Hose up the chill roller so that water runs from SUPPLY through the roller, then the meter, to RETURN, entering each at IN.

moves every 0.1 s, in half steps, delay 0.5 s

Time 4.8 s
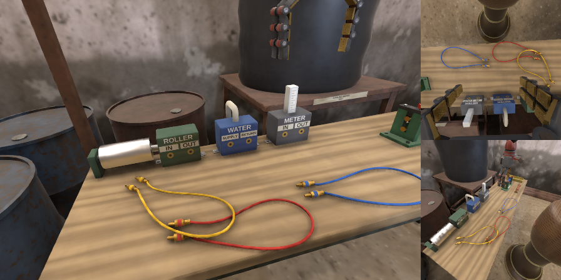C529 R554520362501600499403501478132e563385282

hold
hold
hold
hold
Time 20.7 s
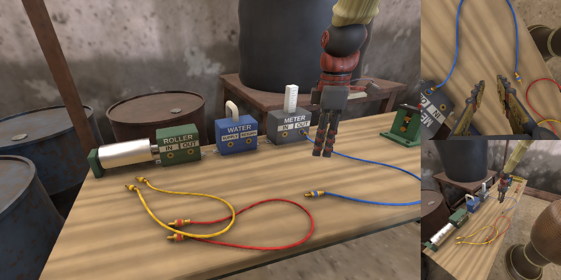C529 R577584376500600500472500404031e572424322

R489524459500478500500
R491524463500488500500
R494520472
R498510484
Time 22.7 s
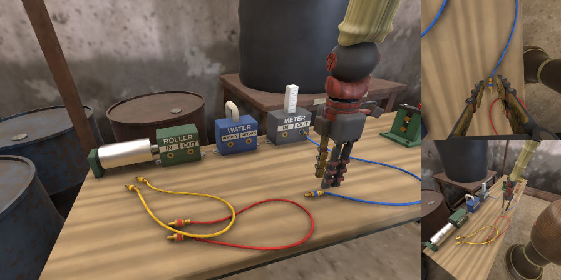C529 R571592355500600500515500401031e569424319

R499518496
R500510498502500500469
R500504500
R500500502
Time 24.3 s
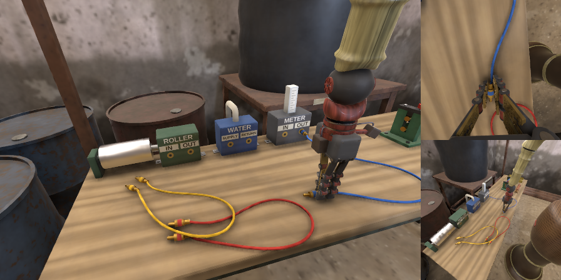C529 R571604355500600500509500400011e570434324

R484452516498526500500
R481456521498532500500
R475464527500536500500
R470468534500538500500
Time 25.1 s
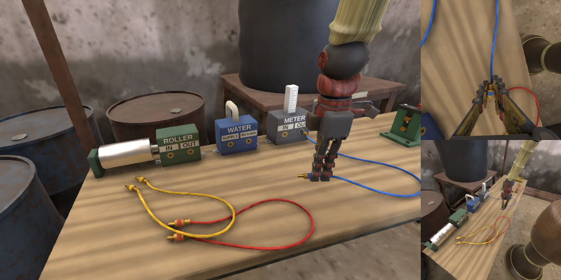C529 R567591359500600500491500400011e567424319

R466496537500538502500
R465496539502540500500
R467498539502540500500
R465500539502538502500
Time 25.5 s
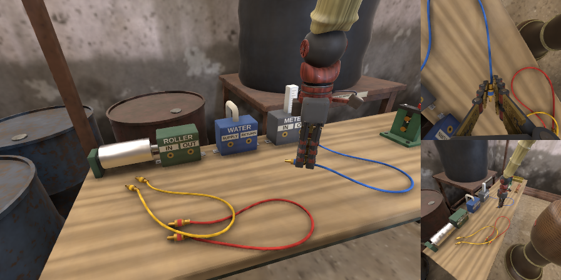C529 R559586368501600499460500409011e561424321

R467502539500538502500
R469504540500538500500
R471506542500538500500
R473510540500538502500
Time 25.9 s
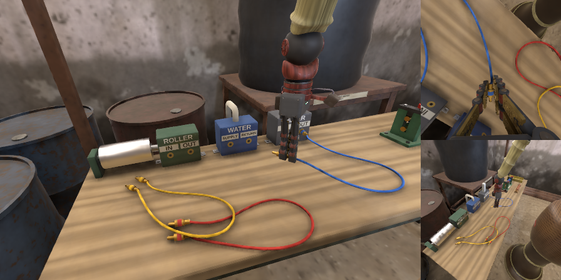C529 R553586375500600499438500422011e558426323

R474512536500534502500
R476512535502530502500
R478514535502522500500
R481516537502512500500
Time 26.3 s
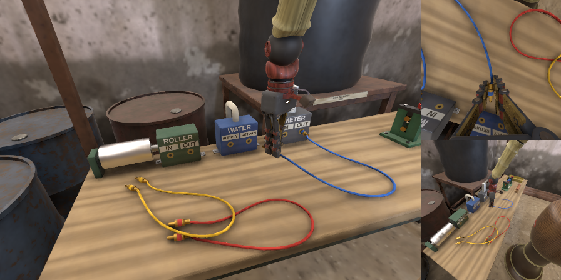C529 R546587384501600499418500442011e553431326

R484514530500506500500
R489510522
R495502511
R500496502
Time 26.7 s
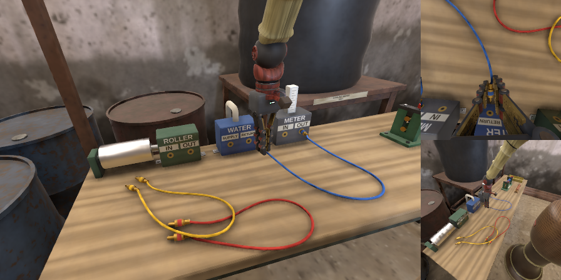C529 R540590393500600499406500465011e550437330

hold
hold
hold
hold
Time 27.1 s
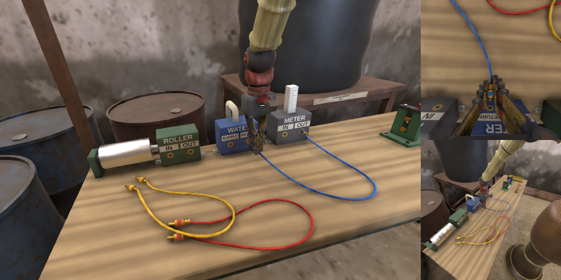C529 R536594400500600499404500471011e548444334

R501498506
R500498514
R498498518
R498498516
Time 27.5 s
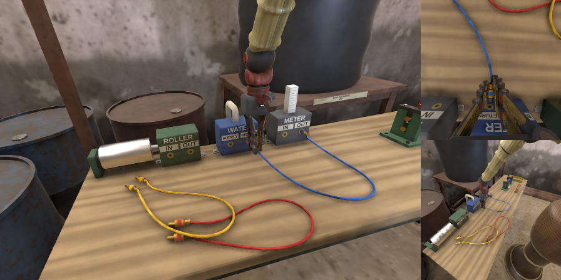C529 R536594400500600499404500471011e548444333

R498496514
R498494512
R498494512502500502500
R498494514504500501500
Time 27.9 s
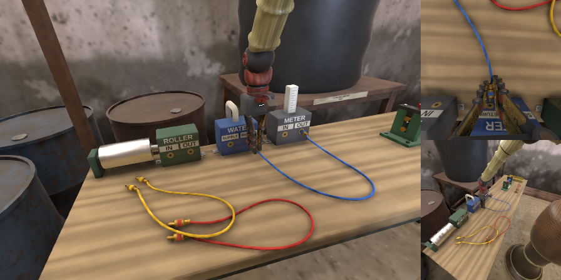C529 R536594402500600499404500471011e548445334

R498492514
hold
hold
hold
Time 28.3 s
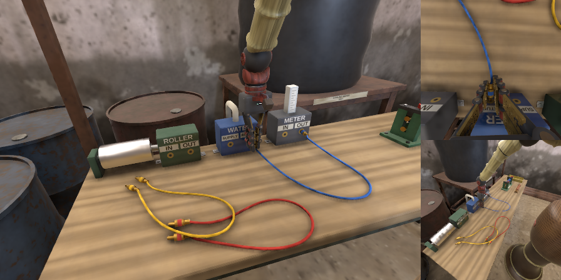C529 R535594405500600499404500471011e548447335

R496492517506500501500
R497490523
R495488525506498503500
R496486529508500503500
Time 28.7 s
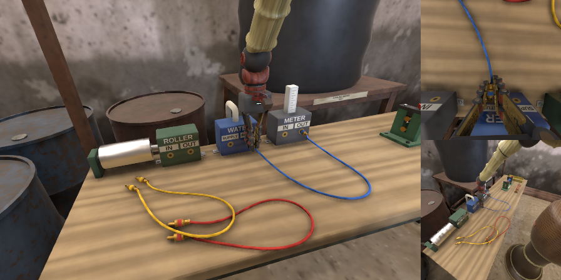C529 R535595406500600499404500471011e547448336

R494486533510500503500
R493484539512500502500
R492482543
R490480550512500502500
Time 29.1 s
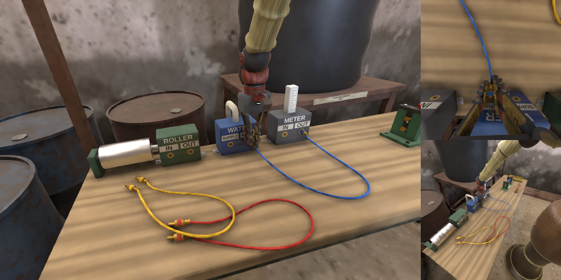C529 R534595407500600499404500471011e547449336

hold
hold
R495482537512500502500
R497486523508500501500
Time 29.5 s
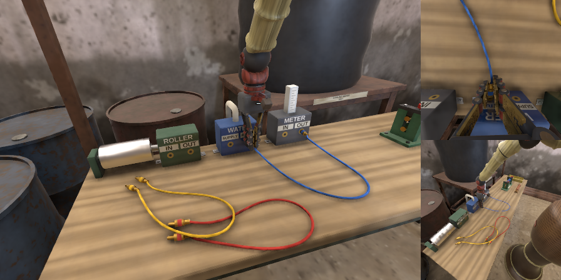C529 R534595407499600500405499470011e547450337

R499492506504500499500
R502494498500500500500
R501496496
hold
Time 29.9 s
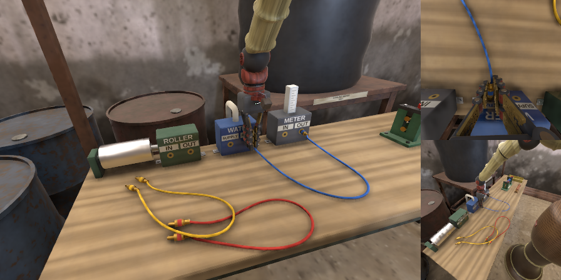C529 R534595408500600499405500470011e547451337

R501496496
hold
hold
hold
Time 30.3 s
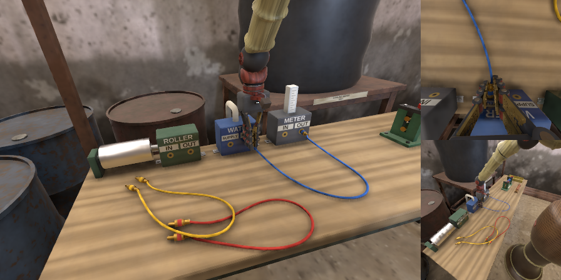C529 R534595409500600499405500470011e547450337

R503494494
R503494492
hold
hold
R503496492498500500520
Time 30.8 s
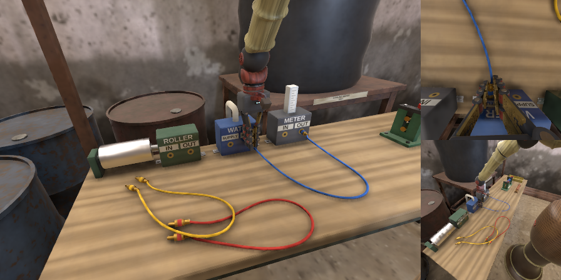C529 R534595409500600500405500470011e547449336

hold
hold
hold
hold
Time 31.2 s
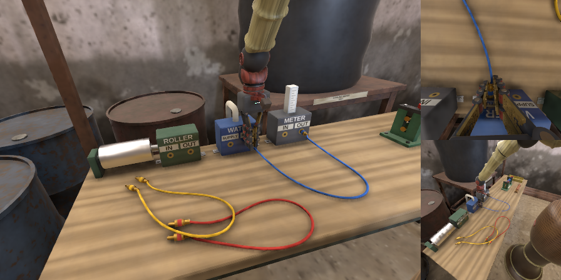C529 R534595409500600500405500470011e547448336

R502498500
R502498500
hold
R503486494
R504470485
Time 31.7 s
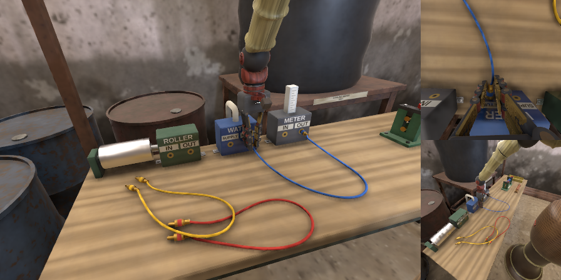C529 R534594408500600499405500470021e547448336

R497456476
R484450468500498500500
R461456465500492500500
R435470468500486500500
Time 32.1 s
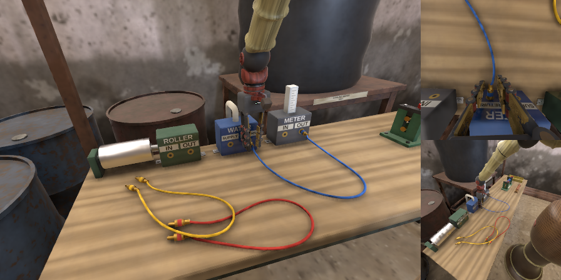C529 R534595408500600499405500470031e547449336

R415484469500480500500
R399494469500474500500
R391498468500470500500
R391498466500470500500
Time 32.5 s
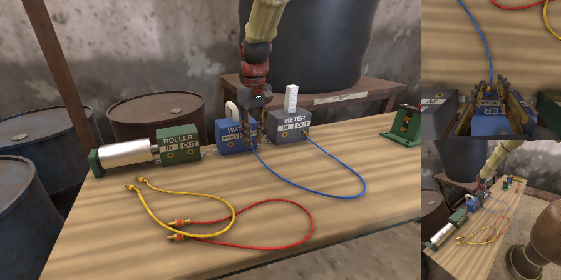C529 R533587403500600499405500469031e547441333

R393496468500470502500
R393496468500470502500
R393496468498470502500
R393496468500470502500
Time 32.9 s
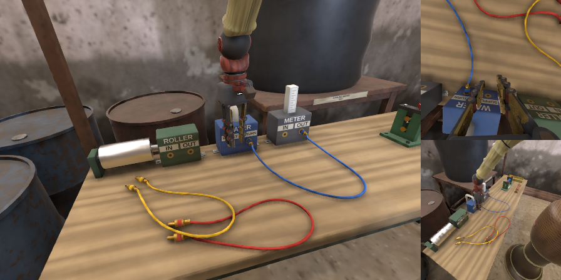C529 R516584397500600500410500456031e537437328

R391496468500470502500
R393498466500470502500
R395502469500472502500
R403510470500474502500
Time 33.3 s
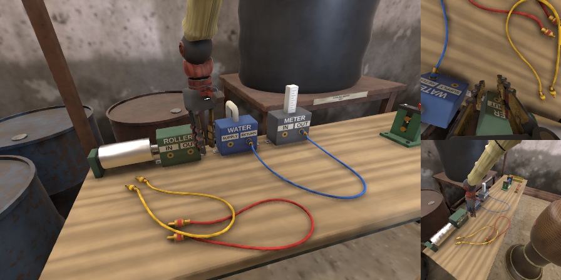C529 R492584391501600500422501437031e524439324

R418520474500478502500
R437526480500486502500
R460528485
R477522491
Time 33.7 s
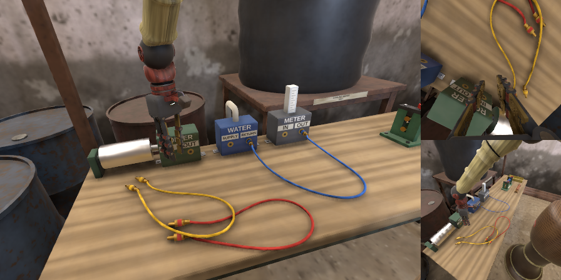C529 R468584384501600500438500422031e511442319

R487510496
hold
hold
hold
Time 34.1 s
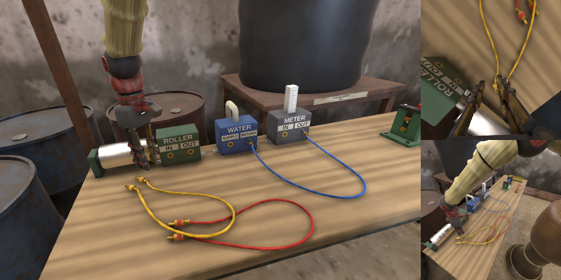C529 R450589379501600500451500413031e501451316

hold
hold
R502498502
hold
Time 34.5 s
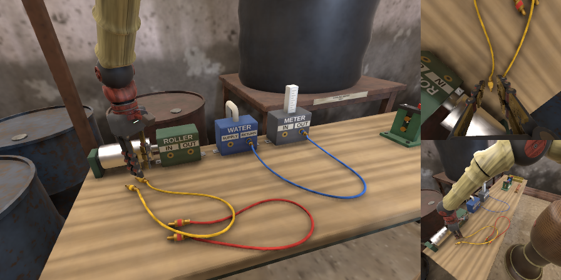C529 R446592378500600500451500413031e498455316

R504496499
hold
hold
R503506496
R503520494
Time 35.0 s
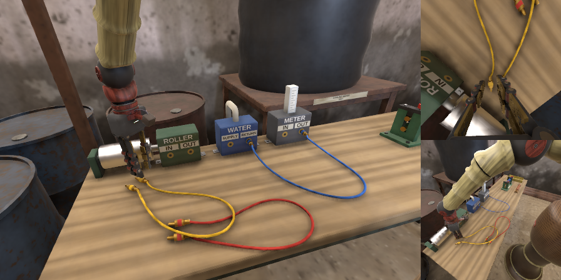C529 R446592379500600500451500413031e498455316

R503530494
R501532496
R503530496
R503522496
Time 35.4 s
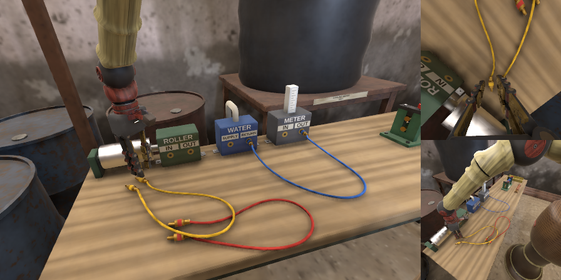C529 R446592379500600500451500413031e499455316

R504514497
R502508498500500502469
R504502499
R504498501
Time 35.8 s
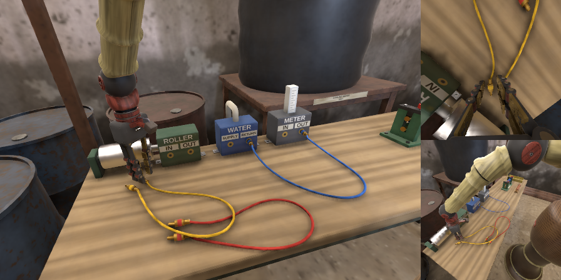C529 R446599378500600500451500413031e498459317

R504496501
hold
hold
hold
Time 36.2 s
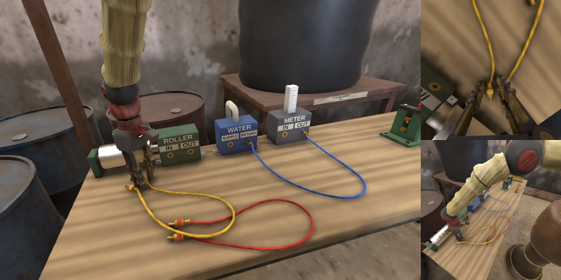C529 R446603378500600500451500413031e497463317

hold
hold
hold
hold
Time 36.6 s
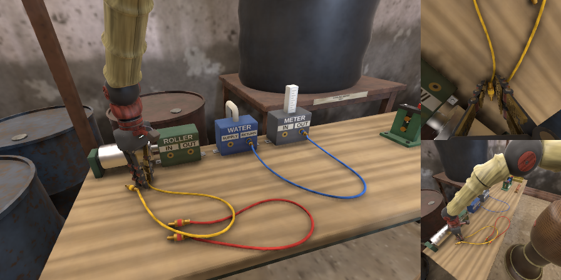C529 R446604378499600500451500413015e498463318

R508478499
R514458500
R525434503500502500500
R541426503500506498500
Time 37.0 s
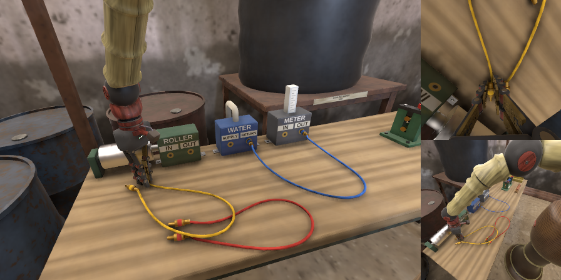C529 R446604378499600500451500413012e498463318

R562432510500512498500
R582450513498516498500
R599472517498518500500
R610488520500520500500
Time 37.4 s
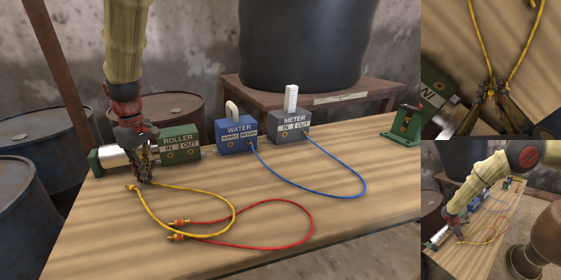C529 R448598379499600500451500413011e500456317

R614496521500520498500
R613496519500520498500
R613496519500522498500
R613496519500522498500
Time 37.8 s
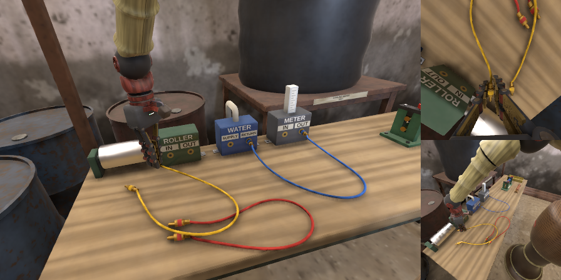C529 R459587380500600500445500417011e506446317

R613496519500520498500
R613496519500520498500
R613496519500522500500
R615496519500522500500
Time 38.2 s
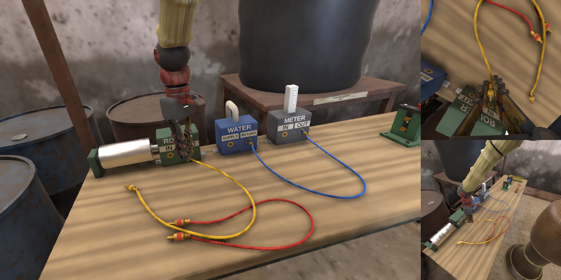C529 R482586385499600500433499426011e518440321

R615496519500520498500
R614496521500520498500
R613496519500520498500
R613496519502522498500
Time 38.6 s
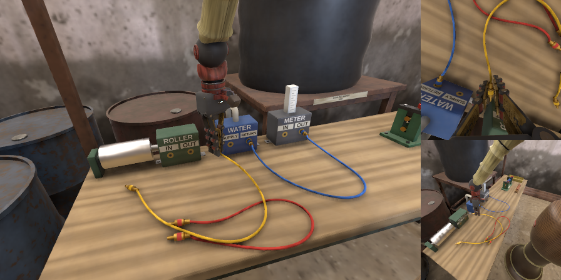C529 R506586389500600499422500437011e531436325

R614498521502522498500
R610500524500520500500
R601510531500516500500
R588518537500512498500
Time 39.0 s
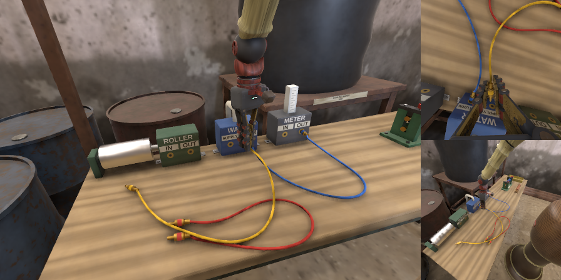C529 R533586394500600499412499452011e549435329

R567526536500508498500
R547526534502504498500
R528520527
R516512516
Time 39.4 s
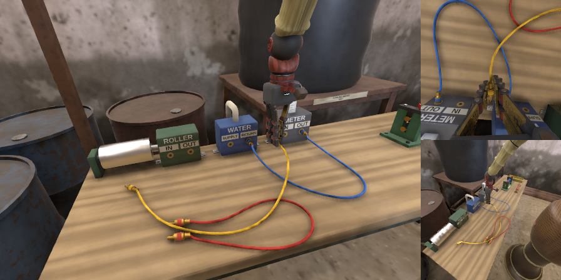C529 R557587399499600499406499466011e562437332

R507502507
hold
hold
hold
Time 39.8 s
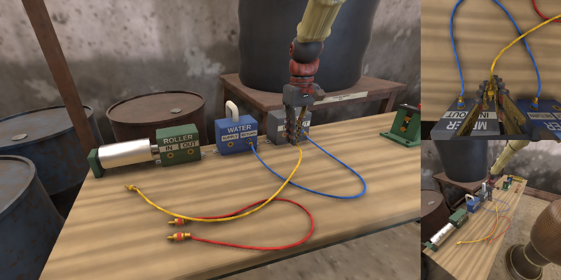C529 R569592406500600498404499470011e568444336

hold
hold
R496496499
hold
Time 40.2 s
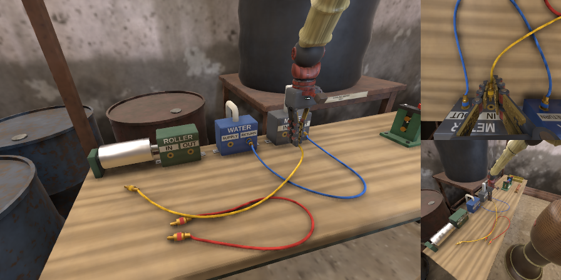C529 R572594409500600499404500470011e569447337

R496496497
hold
hold
hold
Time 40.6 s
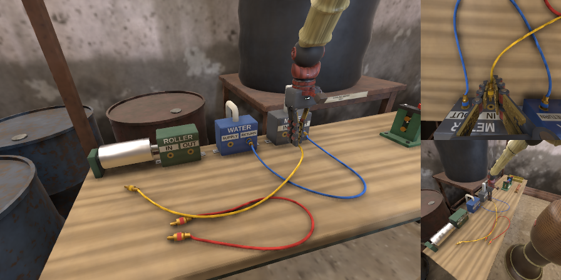C529 R572594409500600499404500470011e569447337

R499496506
R496496515
R494496519
R496496517
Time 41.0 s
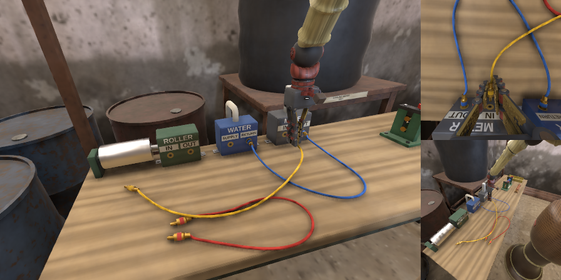C529 R571594409500600499405500470011e569447337

R496496513
R495494511
R496494513502500502500
R496494515504500501500
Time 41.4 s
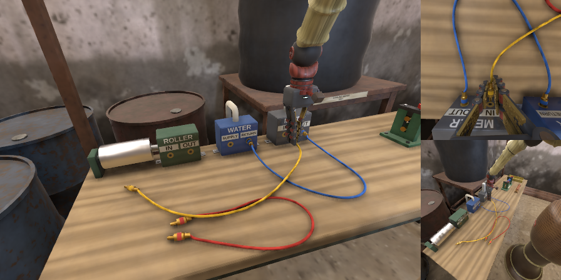C529 R571594411500600499404500470011e569449338

hold
R497494508
hold
hold
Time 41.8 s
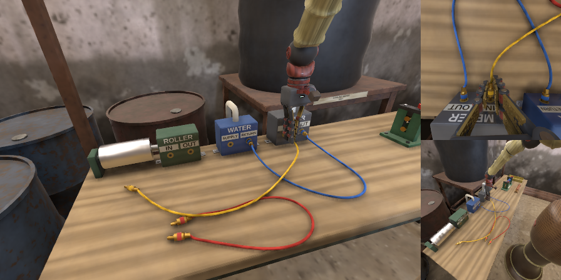C529 R570594414500600499404500470011e568451339

R497492510504500501500
R496490517506500501500
R495488521
R493488525508500501500
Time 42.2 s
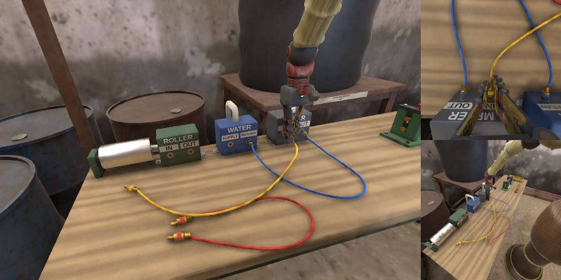C529 R570594415500600499404500471011e568452339

R492486531
R491484536510498503500
R491482539512498502500
R491480539
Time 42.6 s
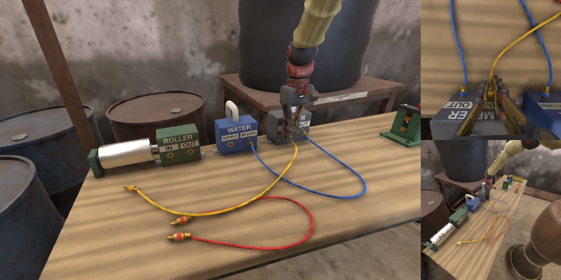C529 R569594416500600499404499471011e568453340

R491478539
R491480538
R494482529510500501500
R496486519508500499500
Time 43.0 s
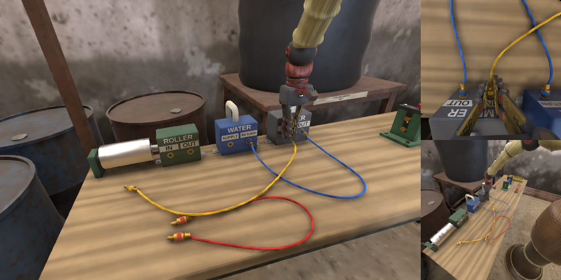C529 R569594417499600500404499471011e568454340

R499492506504500499500
R500494498502500500500
R499496496500500500500
R499496496
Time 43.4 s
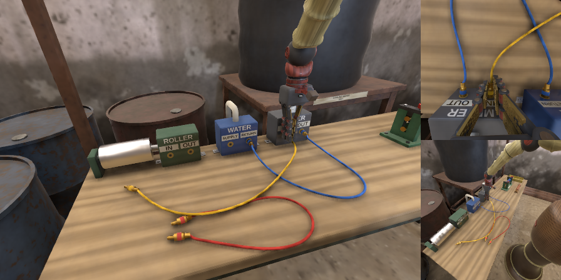C529 R569594417499600499404499471011e568455340

hold
hold
R499496496500500500520
hold
